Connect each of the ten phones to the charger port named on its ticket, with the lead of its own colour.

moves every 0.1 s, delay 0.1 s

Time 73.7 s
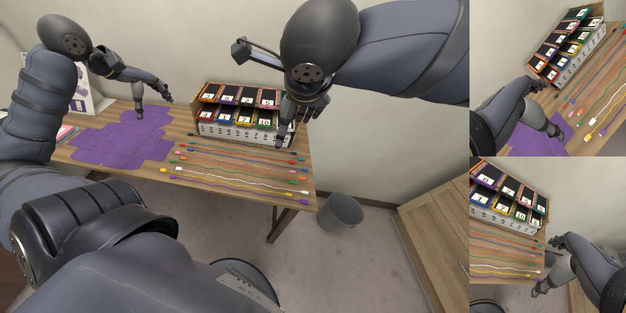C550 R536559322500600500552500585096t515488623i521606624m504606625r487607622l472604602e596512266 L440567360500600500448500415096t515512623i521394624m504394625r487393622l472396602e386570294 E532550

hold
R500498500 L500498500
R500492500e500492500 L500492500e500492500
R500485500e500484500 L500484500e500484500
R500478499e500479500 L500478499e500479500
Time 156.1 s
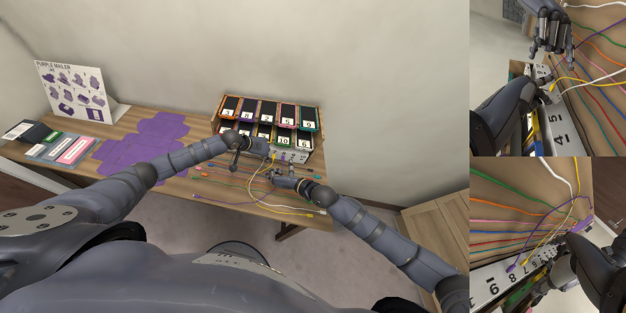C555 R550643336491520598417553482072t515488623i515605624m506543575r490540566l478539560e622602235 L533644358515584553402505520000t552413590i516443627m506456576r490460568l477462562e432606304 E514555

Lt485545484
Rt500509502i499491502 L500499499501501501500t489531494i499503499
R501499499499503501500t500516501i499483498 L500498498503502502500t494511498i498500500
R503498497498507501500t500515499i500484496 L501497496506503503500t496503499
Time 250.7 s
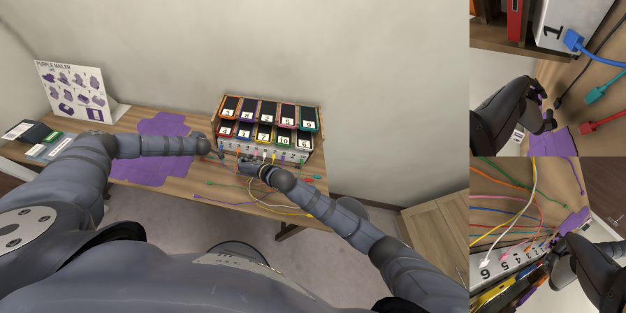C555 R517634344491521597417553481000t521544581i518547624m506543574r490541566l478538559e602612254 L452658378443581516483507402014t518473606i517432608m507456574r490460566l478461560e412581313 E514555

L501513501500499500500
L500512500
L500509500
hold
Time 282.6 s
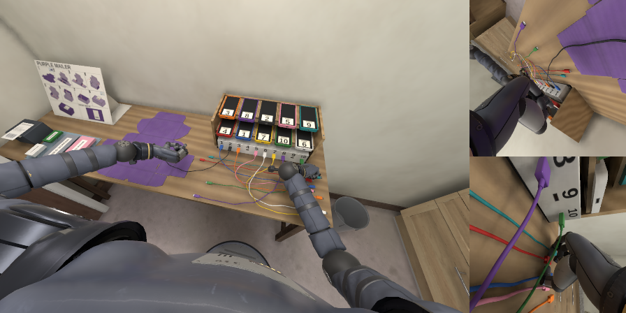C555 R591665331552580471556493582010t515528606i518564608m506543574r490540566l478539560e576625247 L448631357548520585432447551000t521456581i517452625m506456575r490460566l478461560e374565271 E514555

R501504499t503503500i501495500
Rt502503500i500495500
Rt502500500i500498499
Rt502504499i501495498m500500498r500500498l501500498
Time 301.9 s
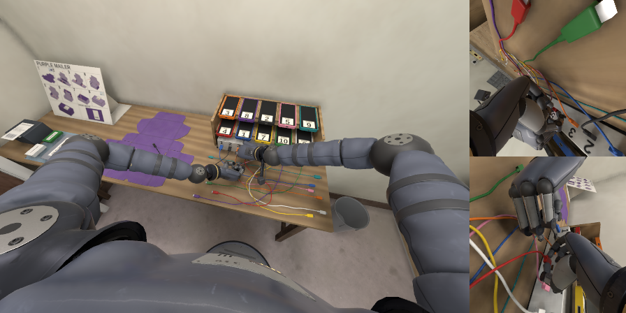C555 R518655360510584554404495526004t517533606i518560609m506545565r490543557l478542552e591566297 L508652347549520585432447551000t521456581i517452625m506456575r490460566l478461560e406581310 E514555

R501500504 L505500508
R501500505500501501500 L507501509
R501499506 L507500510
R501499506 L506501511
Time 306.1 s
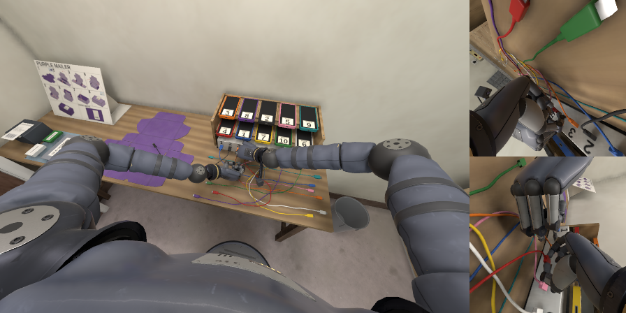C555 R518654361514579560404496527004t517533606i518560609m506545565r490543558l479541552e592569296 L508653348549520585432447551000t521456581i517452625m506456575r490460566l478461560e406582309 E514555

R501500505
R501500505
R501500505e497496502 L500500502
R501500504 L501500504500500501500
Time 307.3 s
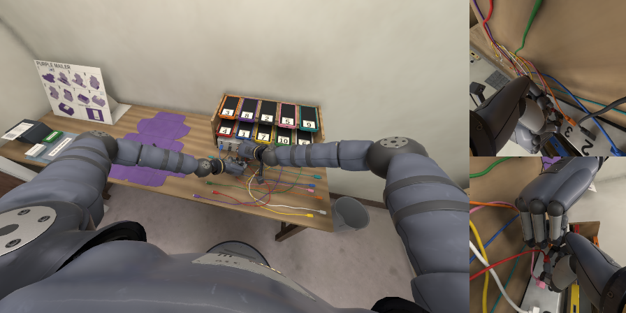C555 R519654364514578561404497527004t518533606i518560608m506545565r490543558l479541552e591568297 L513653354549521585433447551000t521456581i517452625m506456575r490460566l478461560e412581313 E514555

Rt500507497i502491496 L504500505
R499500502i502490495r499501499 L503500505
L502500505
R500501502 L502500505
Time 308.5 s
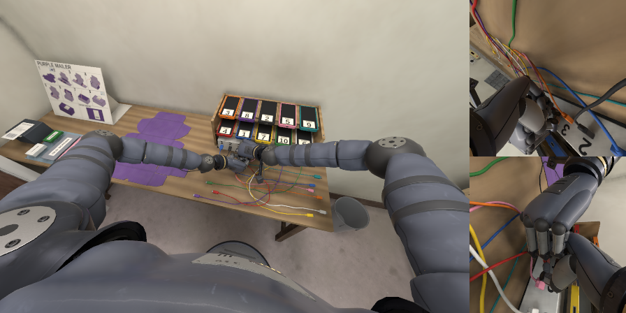C555 R519654365515578561404497527004t518533606i518559609m506545563r489543556l478542551e590568298 L515653359549521584433447552000t521456581i517452625m506456575r490460566l478461560e414582315 E514555

hold
L500498503
L498498497
R502501502 L495499490
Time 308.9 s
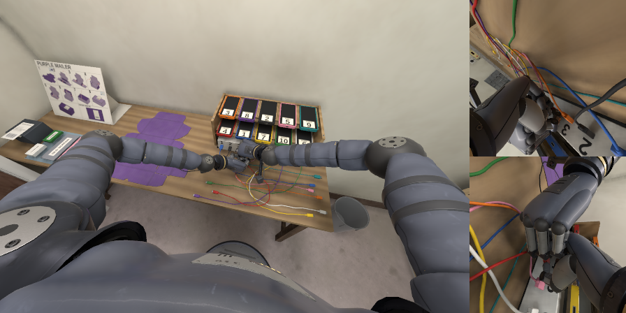C555 R519654365515578561404497527004t518533606i518559609m506545563r489543556l478542551e590568298 L515653359549521584433447552000t521456581i517452625m506456575r490460566l478461560e414581315 E514555

L492500484
R501501499500500500500 L489500482
R500501496 L489500482
R499501493i501492496 L490501485
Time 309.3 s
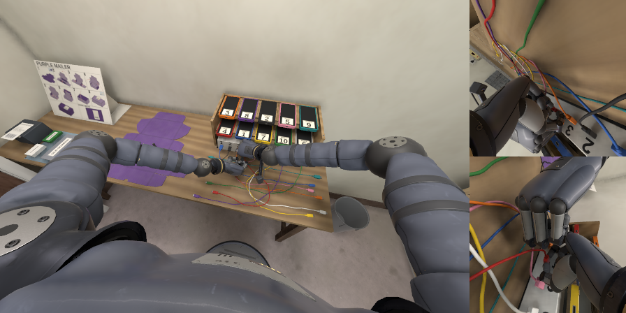C555 R519654365514578561404497527004t518533606i518559608m506545563r489543556l478542551e590568297 L512652354549521585433447551000t521456581i517452624m506456575r490460566l478461560e410580312 E514555

R498500492t499504498i501494497 L492501488
R498500491t499503498i501495497r500499500l501499500 L495500493
R498500492m500500501r500499501l501499501
Rt500503498
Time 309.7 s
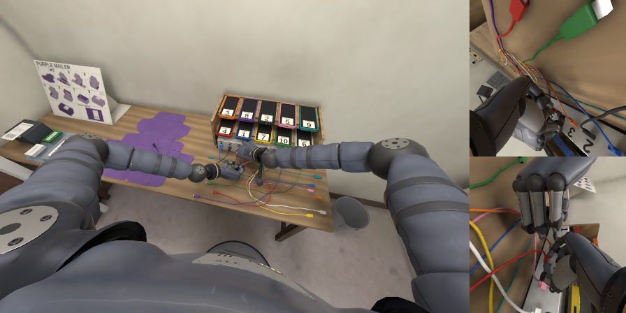C555 R518654362514578561404497527004t517533606i518559609m506545563r489543556l478542551e591568297 L508652348549521585433447551000t521456581i517452624m506456575r490460566l478461560e406580310 E514555

Rm500500502
hold
hold
R500499499
hold
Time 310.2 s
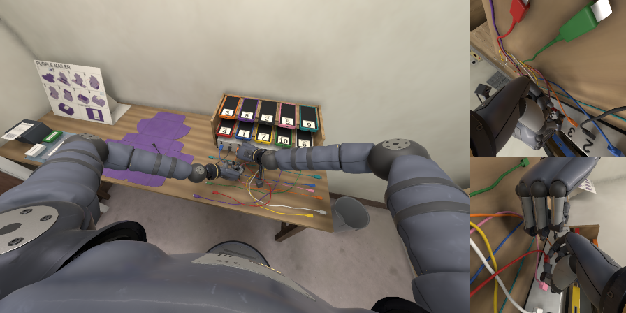C555 R518654360514578561404497527004t517533606i518560609m506545565r490542557l478541552e592569296 L508652347548521585433447551000t521456581i517452624m506456575r490460566l478461560e406581309 E514555

R500500500501500500500
R500502502504499501500
R500503503506499502500
R502502504505500501500
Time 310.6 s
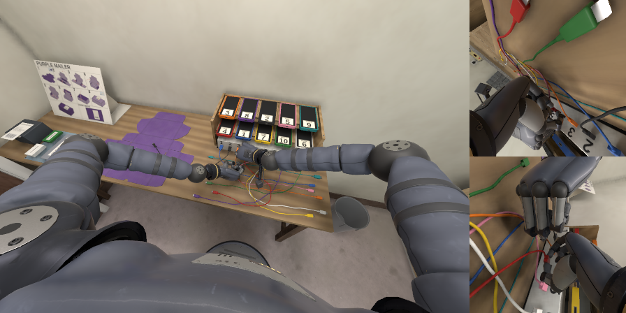C555 R518654361513577563404496526004t517533606i518560609m506545565r490542557l478541552e593570295 L508652348548521585433447551000t521456581i517452624m506456575r490460566l478461560e406581310 E514555

R502500505
R501499506
R500499505 L500500500
R501500504 L503500502
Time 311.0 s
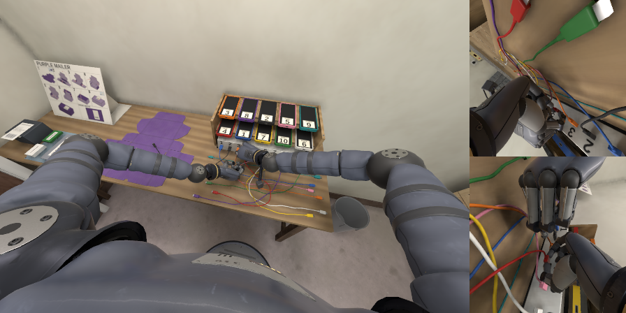C555 R518655362513574566404494526004t517533606i518560609m506545565r490542557l478541552e593574294 L508652348548521585433447551000t521456581i517452624m506456575r490460566l478461560e406580310 E514555

R501500503 L505500504
R501500503 L507500507
Rt500504498i501494498 L507501509
R502500503t500505497i501493497m500500499 L507501511e508500505
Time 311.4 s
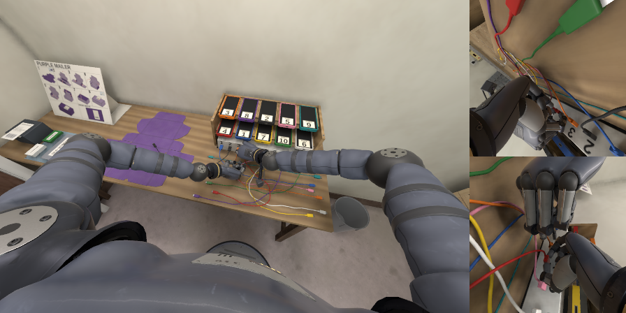C555 R518654364513574566404493526004t518533606i518560608m506545565r490542557l478541552e593574295 L510652349548521585433447551000t521456581i517452624m506456575r490460566l478461560e408581311 E514555

Rt500506497m500500498r500500499l500500499 L507501511e508500505
R503501503i502492496 L507501510e508500505
Rt500507496i502491495r500501499l500501499 L506501509e507501504
R502501503t500508496 L505500508e506501503
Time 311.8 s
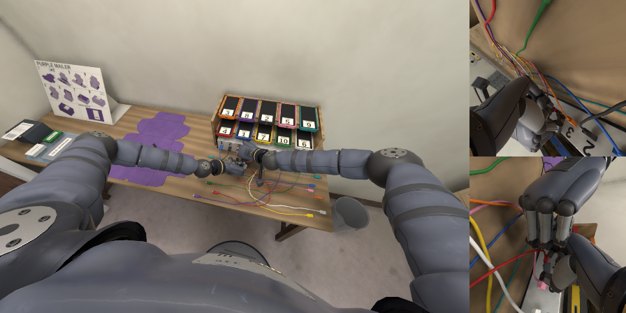C555 R518654364513574566404494526004t518533606i518560609m506545564r490542557l478541552e593574294 L512653353549521585433447551000t521456581i517452624m506456575r490460566l478461560e411581313 E514555

R500501503 L505500507e505501502
R499501504 L504500506e504501502
L503501505i500499500e504501502
L502500506e502500501
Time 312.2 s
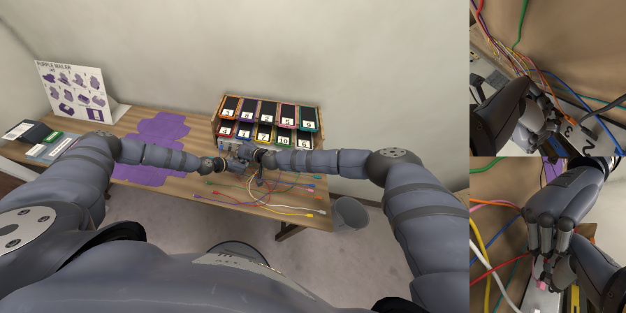C555 R518654365513574566404494526004t518533606i519560609m506545563r490543556l478542551e592574295 L514653356549521585433447551000t521456581i517454624m506456575r490460566l478461560e413582314 E514555

R501502502 L502500506e502500501
R502502502 L502500507i499497501e502500501
L501499507e502500501
L501499508e501500501
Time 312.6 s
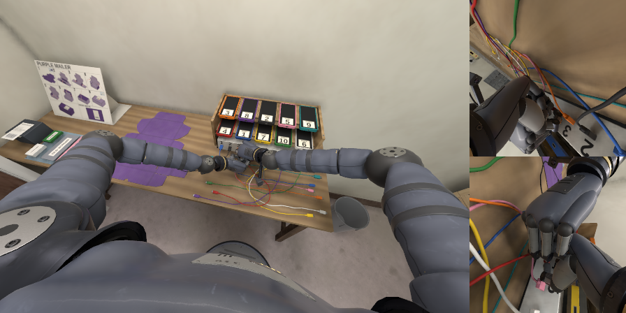C555 R518654365513574566404494526004t517533606i519560609m506545563r490543556l478542551e592573295 L515653358549521585433447551000t521456581i517453624m506456575r490460566l478461559e414582314 E514555

L501498509i499496502e501500501
Le501499501
Li500498500
Li500499500
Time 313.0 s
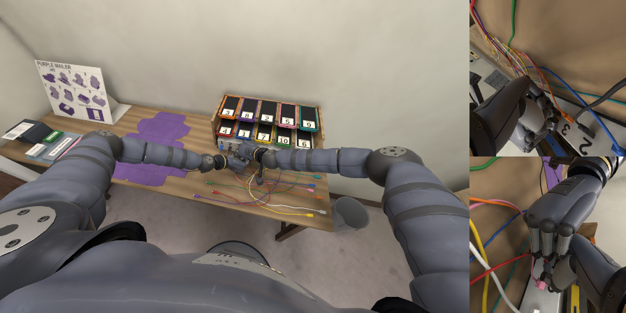C555 R519654365513574565404494526004t517533606i519560609m506545563r490543556l478542551e592573295 L515653359549521585433447552000t521456581i517451625m506456575r490460566l478461559e414582315 E514555

Ll500501500
hold
L502499507l500501501
hold
L502498510
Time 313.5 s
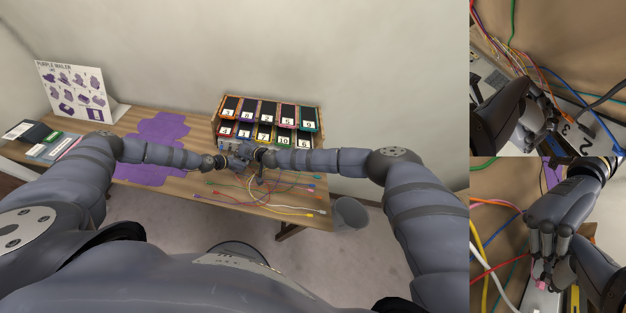C555 R519654365513575565404494526004t517533606i519560609m506545563r490543556l478542551e592573295 L515653359549521585433447552000t521456580i517453624m506456575r490460566l478462560e414582315 E514555

L501497512t501500499
L501496514
L501496517
L502495519t500499500
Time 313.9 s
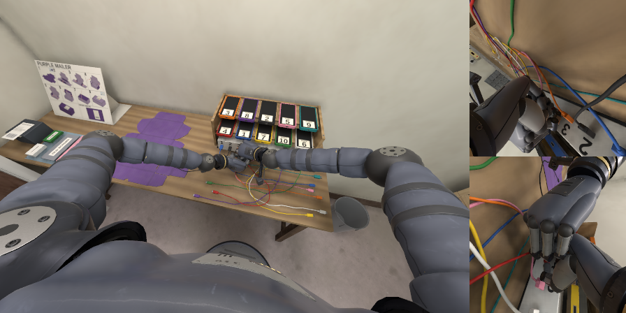C555 R519654366513575565404494527004t517533606i519560609m506545563r490543556l478542551e592573296 L515653360550521584433447552000t521456580i517453624m506456575r490460566l478462560e414582315 E514555

L502494520i499497501
L502494523
L502494524i499497501
L502493524i499497501l500500499
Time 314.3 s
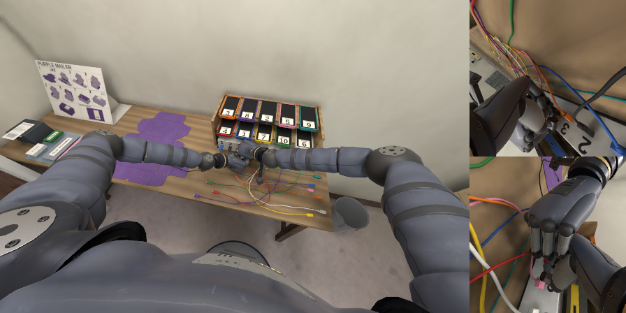C555 R519654367514575565404494527004t517533606i519560609m506545563r490543556l478542551e592573296 L515653360550522584434447553000t521455580i517451625m506456575r490460566l478461560e415582315 E514555

R500503499 Lt499501500
R501503499 L504494524i500499500
hold
R500503499 L503494524l500501500
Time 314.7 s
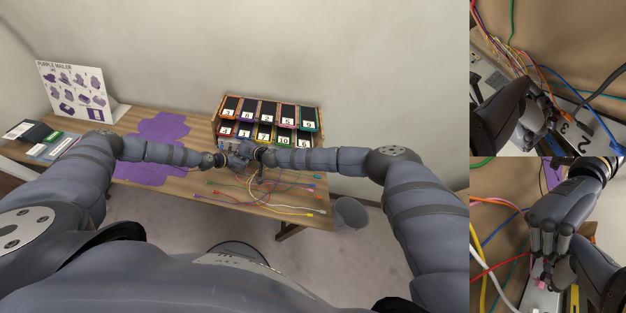C555 R519654367514575565404494527004t517533607i519560609m506545563r490543556l478542551e592573296 L515653361550522584434447553000t521456580i517449625m506456575r490460566l478460560e415581316 E514555

Li499500500
Li500502500l500502500
Rt502505497i501494497 L502493518
Rt500501499i500499499 L501494512
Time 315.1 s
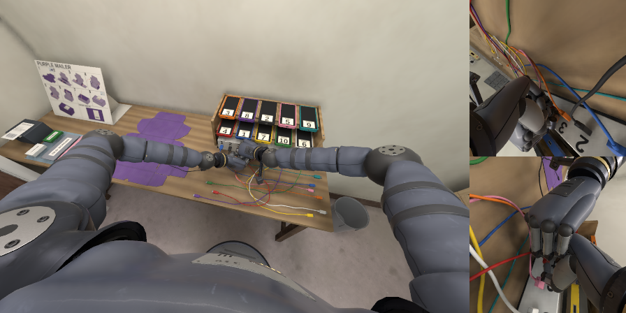C555 R519654367514575565404494528004t517533607i519559609m506545563r490543556l478542551e592573296 L515653361550522584434447553000t521456580i517448626m506456575r490460566l478461559e415581315 E514555

Rt500499500i500501500 L499495505i500504499
Rt500497500i500503500 L496497497t501500500i501505498
Rt500496501i500504500 L493498489i501506498e491498496
Rt500495500i499507499m500500501r500499501l500500501 L487499482i500503499l499501499e486497493
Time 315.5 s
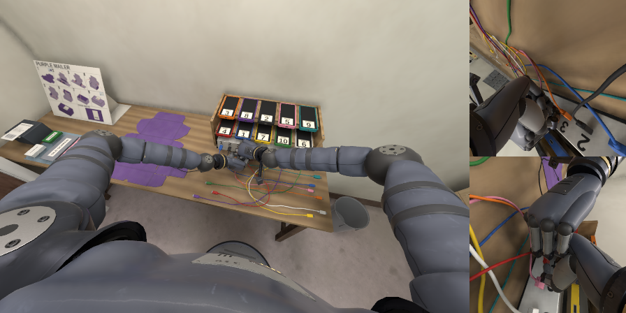C555 R518654366513575565404494527007t517531607i518561609m506545563r490543556l478542551e591572295 L514652360548520585433446551000t521456580i517451625m506456575r490460566l478462560e413581314 E514555

R500501498t500493501m500499505r500498503l501498503 L482497479e481496490
R500498497t501494500i499505499m500498507r500497504l501497504 L478494480i500498501l500499500e477493488
R500495497t502495500i500501500m500499507r500499506l500499504 L476487482e474488487
R501490496i500499500m500500506r500499504l500499503 L476477483e473479489
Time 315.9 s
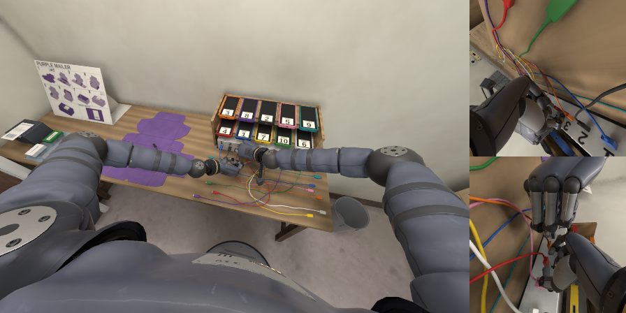C555 R519654365513574566404494526016t516525607i517568608m506543569r490541560l478539554e593573295 L506650351548521585433447551000t521456580i517453624m506456575r490460566l478462559e406579310 E514555

R504486494t501502500r500500504 L478469486e474473490
R511481490t500504500l501500502 L482465493e479470493
R518479486500503500500r500500502l501500502 L486466499e483471494
R526482481499509500500r500500502 L491473501e489477496
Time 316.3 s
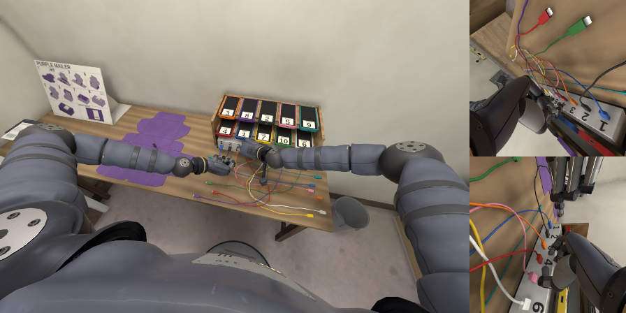C555 R522647362513574566404494527014t518526607i517567608m506543574r490540565l478539557e597568294 L497637346548521585433447551000t522456580i518452625m506456575r490460566l478461560e396569306 E514555

R530488477499514501500l500500502e524490488 L495483501e494485498
R531493475499517501500 L498492501e497493499
R530495476499518500500 Le500499500
R530497478499519500500
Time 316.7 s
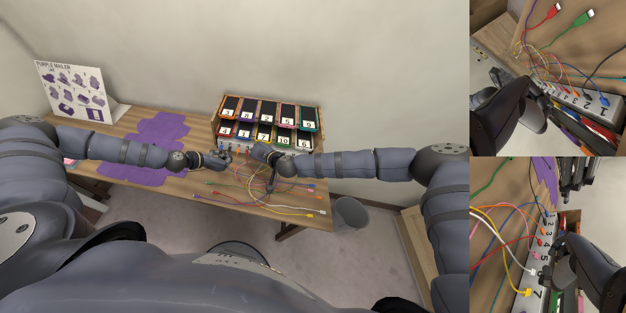C555 R533642353523575562410493543013t517527607i517567608m506543574r490540566l478539559e607564289 L495631347548521585433447551000t522456580i518452625m506456575r490460566l478461560e392562305 E514555

R531498482499519501500
R533499485499519501500
R533499488499519501500e511503489
R533500490499519501500e509503490
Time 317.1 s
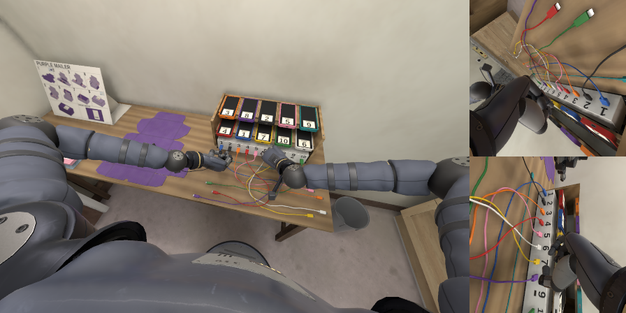C555 R549641344540577550428493569013t517527607i517567608m506543574r490540566l478539560e614566283 L495631347548521585433447551000t522456580i518452625m506456575r490460566l478461560e392561305 E514555

R534500492499519500500e509502490
R534500492499519500500e509502490
R534500492499519501500e509502490
R534500492499519501500e509502490
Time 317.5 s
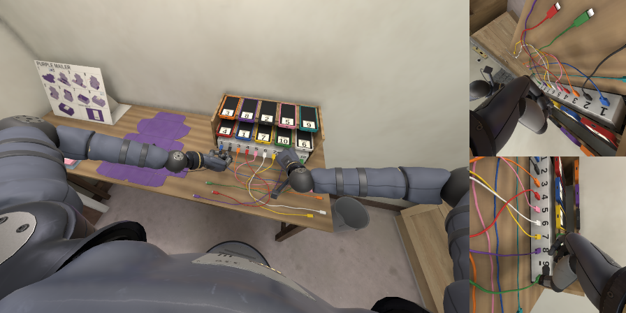C555 R562641341550577538447493584013t517527607i517567608m506543574r490540566l478539560e619567278 L495631347548521585433447551000t522456580i518452625m506456575r490460566l478461560e392562305 E514555

R534500492499519501500e508502490
R534501493500519501500e507503490
R534503493500519501500e506503491
R534506495500519501500e505503492
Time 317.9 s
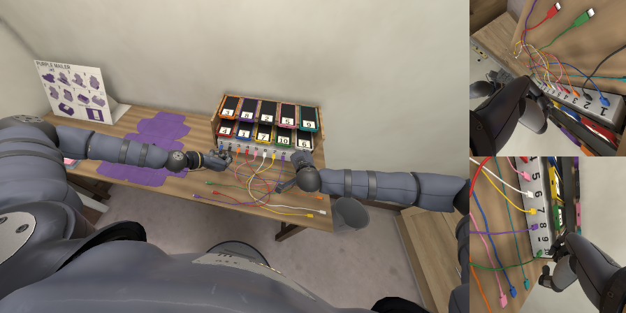C555 R578642336558579521475493597013t517527607i517567608m506543574r490540566l478539560e623568274 L495631347548521585433447551000t522456580i518452625m506456575r490460566l478461560e392562305 E514555

R533511497500519501500
R532516499500517501500
R529520501500515501500
R526522502500513501500
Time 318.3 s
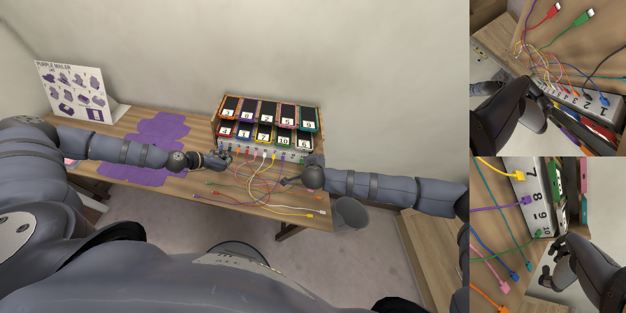C555 R593647335560580505502493600013t517527607i517567608m506543574r490540566l478539560e624570271 L495631347548521585433447551000t522456580i518452625m506456575r490460566l478461560e392562305 E514555

R522522503500512500500
R518519503500509500500e495507503
R513514502500507500500
R507506502
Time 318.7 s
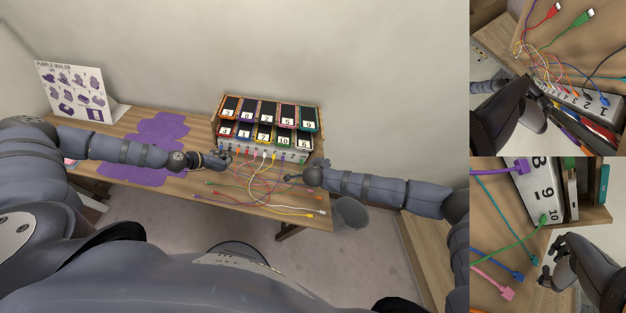C555 R601656335559581495518493598013t517527607i517567608m506543574r490540566l478539560e623575270 L495631347548521585433447551000t522456580i518452625m506456575r490460566l478461560e392562305 E514555

hold
hold
R499507499500499500500
R499515500
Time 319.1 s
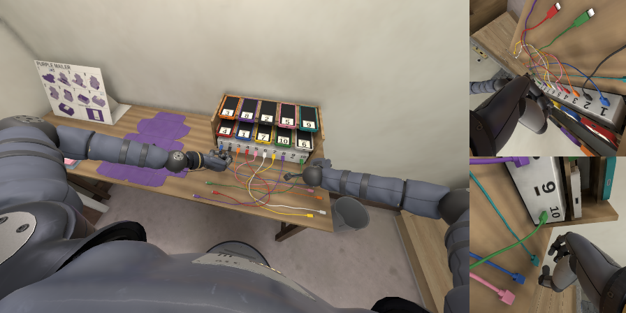C555 R602657336559581494519493598013t517527607i517567608m506543574r490540566l478539560e622575271 L495631347548521585433447551000t522456580i518452625m506456575r490460566l478461560e392562305 E514555

R499517500
R500514500500499501500
R499512500
R500509500
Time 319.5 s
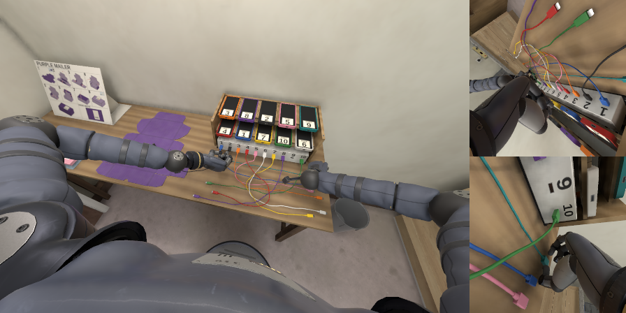C555 R602664336558581495518493598013t517527607i517567608m506543574r490540566l478539560e620579271 L495631347548521585433447551000t522456580i518452625m506456575r490460566l478461560e392562305 E514555

R499505500
hold
hold
Rt504500501
Rt503503501i500496500
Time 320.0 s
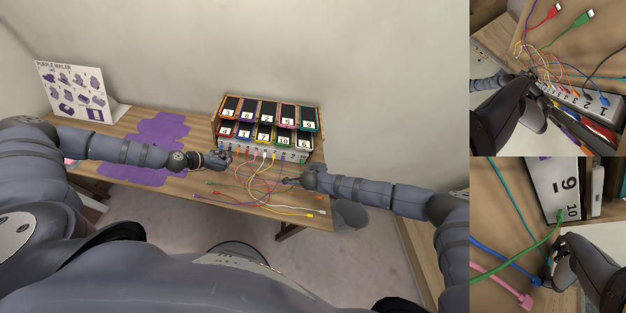C555 R602665336558581495518493598013t515527606i517567608m506543574r490540566l478539560e620580271 L495631347548521585433447551000t522456580i518452625m506456575r490460566l478461560e392562305 E514555

Rt503504501i501495500
Ri501495500
Ri501495500
Rt502503500i500495500
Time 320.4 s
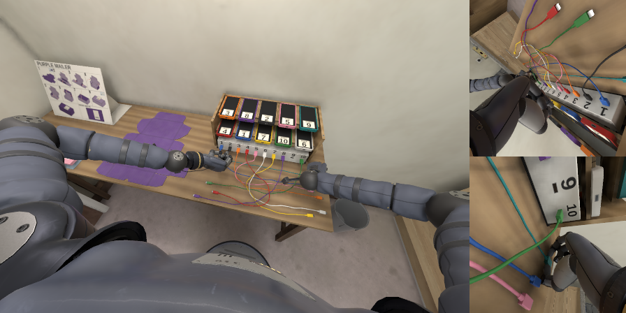C555 R602665336558581495518493598009t515529606i518563608m506543574r490540566l478539560e620580271 L495631347548521585433447551000t522456580i518452625m506456575r490460566l478461560e393562305 E514555

Rt502503500i500495500
Rt502503500i500495500
Rt502501499i500498499r500500499l501500499
Rt502503498i501496497m500500497r500500497l501500497
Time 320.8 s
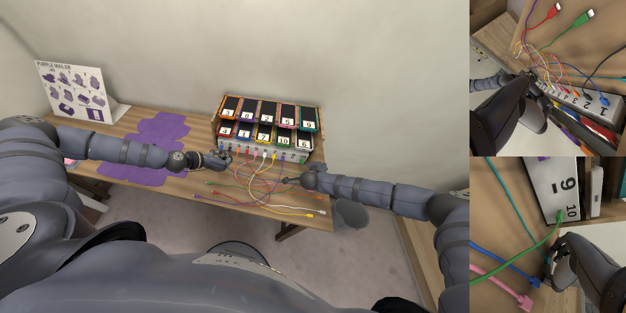C555 R602665337558581495518493598005t516532606i518559608m506543574r490540566l478539560e620580271 L495631347548521585433447551000t522456580i518452625m506456575r490460566l478461560e393562305 E514555

Rt502506497i501493496
Rm500500497r500500497l501500497
Rt502506498i502492497m500500497r500500497
Rm500500497r500500497l501500498
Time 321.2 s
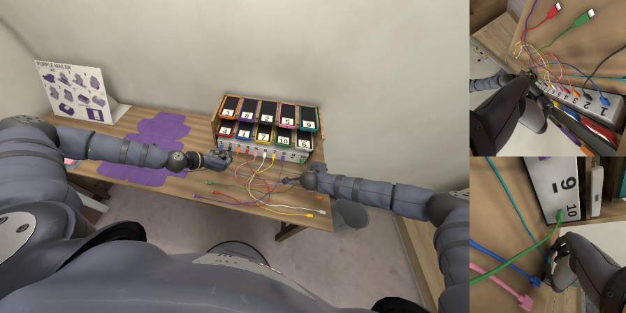C555 R602665336558581495518493598004t516533605i518560607m507543570r490540563l479539556e620580271 L495631347548521585433447551000t522456580i518452625m506456575r490460566l478461560e393562305 E514555

Rm500500497r500500497l500500498
hold
Rm500500497r500501497l500500498
R501503499
R501500499m500500497r500501498l500501498
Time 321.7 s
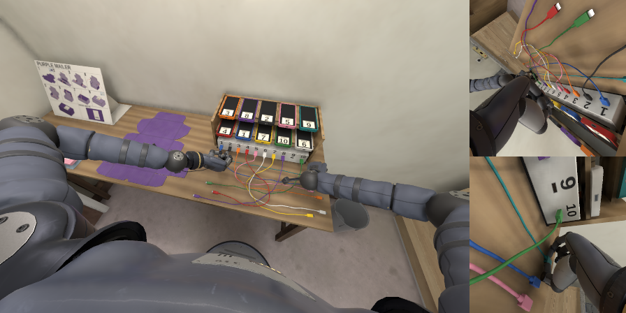C555 R602665336558581495518493598004t517533606i519560608m507544566r490540559l479539554e620580271 L495631347548521585433447551000t522456580i518452625m506456575r490460566l478461560e392562305 E514555

R501496499
R501492499
R500489500t500503498i500494497m500501499r500501499l500501499
R499489500t500501499i500496498e503491502
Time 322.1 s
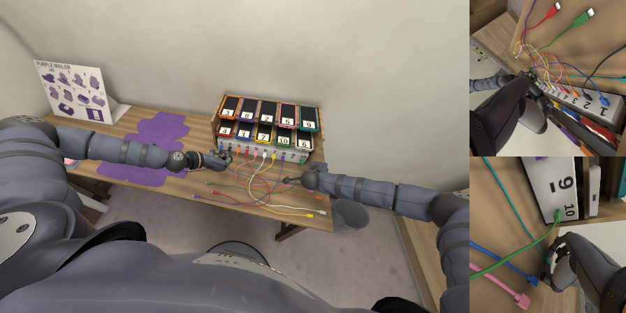C555 R602663336558581495518493598004t517533606i519560608m507544564r490541557l478540552e620579270 L495631347548521585433447551000t522456580i518452625m506456575r490460566l478461560e392562305 E514555

R500490500m500501501l500501500
Rr499501501l500500501
R501498500
hold
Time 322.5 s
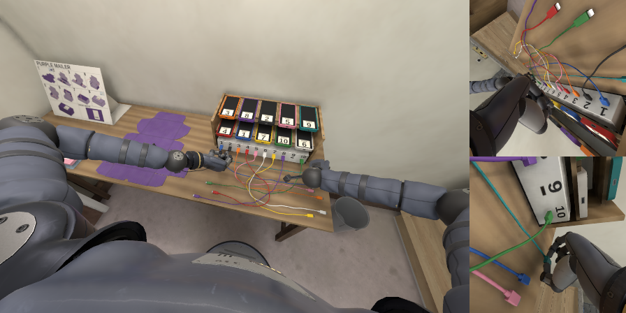C555 R602659336558581495518493598004t517533606i519560608m507545564r490542557l478541551e622576271 L495631347548521585433447551000t522456580i518452625m506456575r490460566l478461560e392562305 E514555

hold
hold
hold
R499500500e501510493
Re501519486
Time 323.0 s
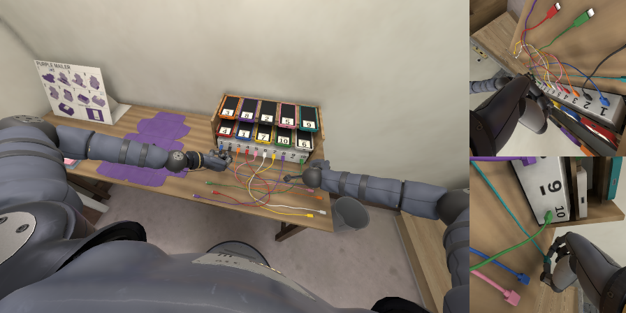C555 R602659336558581495518493598005t517533606i519560608m507545564r490543558l478541552e622576271 L495631347548521585433447551000t522456580i518452625m506456575r490460566l478461560e392562305 E514555

Re501522482
Re499522483
Re498522483
Re497522483
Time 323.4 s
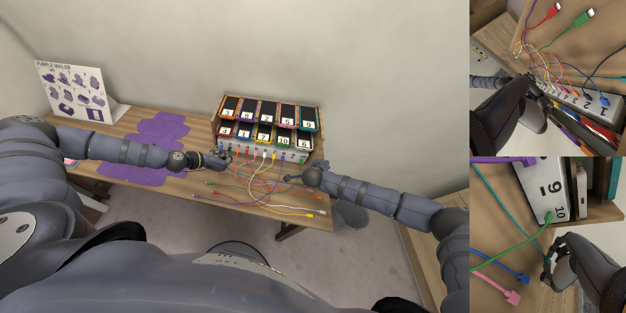C555 R602659336558581495518493598005t517533606i519560608m507545564r490543558l478541552e622585264 L495631347548521585433447551000t522456580i518452625m506456575r490460566l478461560e392562305 E514555

Re495522483
Re494522484
R501500500e493521484
R505494499501498499500e500510485
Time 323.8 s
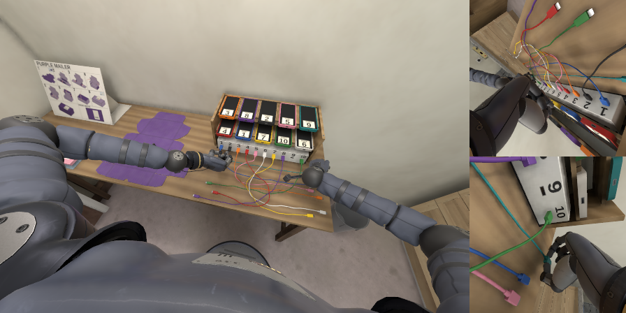C555 R602659336558581495518493598005t517533606i519560608m507545564r490543558l478541552e620594257 L495631347548521585433447551000t522456580i518452625m506456575r490460566l478461560e392561305 E514555

R510486498503496499500
R517476498505493499500
R523468497506490499500
R524461497507488500500
